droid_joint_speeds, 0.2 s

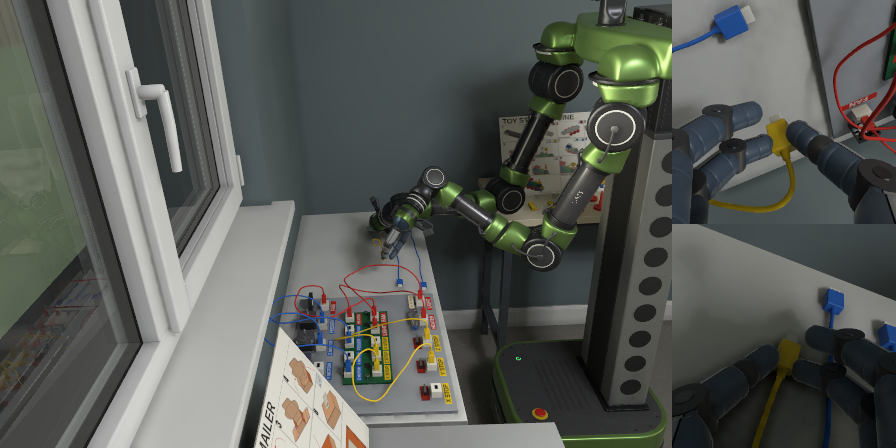R joints -16 17 83 136 72 -26, 621 -263 18, 1 -86 -50, -91 -22 36, 12, tips 0 -12 146, 12 22 147, -12 11 144. L joints -26 15 108 122 91 80, 615 114 108, 49 11 -86, 37 88 32, 11, tips 0 10 145, 12 -23 147, -12 -13 145. Torso joints 491. Base. Camera 651 1489 877, 6 -90 -44, -100 -3 -8

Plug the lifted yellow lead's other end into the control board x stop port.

[-0.12, 0.07, 0.21, -0.05, 0.23, 0.46, 1.00, 0.000, 0.000, 0.000, 0.000, 0.000, 0.000, 0.000, 0.000, 0.000, 0.09, -0.04, 0.24, 0.07, 0.02, -0.23, 1.00, 0.000, 0.000, 0.000, 0.000, 0.000, 0.000, 0.000, 0.000, 0.000, 0.000, 0.000, 0.000, 0.00]
